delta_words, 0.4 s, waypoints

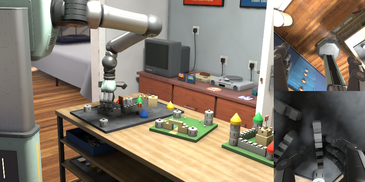R -138 563 1749, -2 100 -5, -26 -5 -97, 29, tips 0 -25 145, 23 23 147, 0 23 147, -23 23 147. L -683 189 1935, 0 100 0, 99 0 -11, 126, tips 0 76 145, 23 -74 147, 0 -74 147, -23 -74 147. Base. Camera 613, 0 26 96, 100 -1 0

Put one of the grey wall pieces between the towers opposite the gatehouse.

R down 12 away 1 tipaway 0 close 12t500506500i500491500m500493500r500491500 L right 0 tipaway 0 B500500500
